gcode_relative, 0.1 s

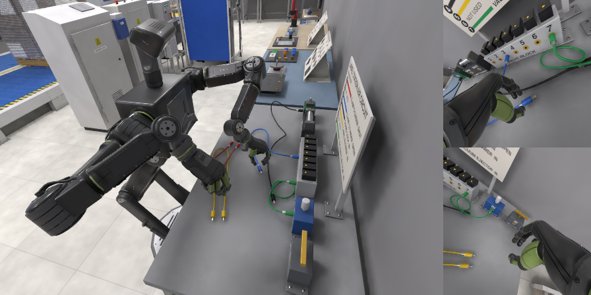R 348 -310 246, 0 0 -100, 100 -7 0, 24, tips 16 27 124, 24 66 125, 6 66 125, -10 40 66, -21 39 59. L 415 57 39, 0 1 -100, -89 -45 0, 24, tips 15 -28 124, 24 -66 125, 6 -66 125, -10 -40 66, -21 -39 60. Base. Camera 542 -733 749, -28 74 -61, 95 30 -8

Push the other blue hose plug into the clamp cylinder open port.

T1 G91 G1 X0.0 Y0.0 Z0.0 A0.0 B0.0 C0.0 S24.4
T2 G91 G1 X0.3 Y-0.2 Z-6.0 A0.0 B0.0 C0.0 S24.1
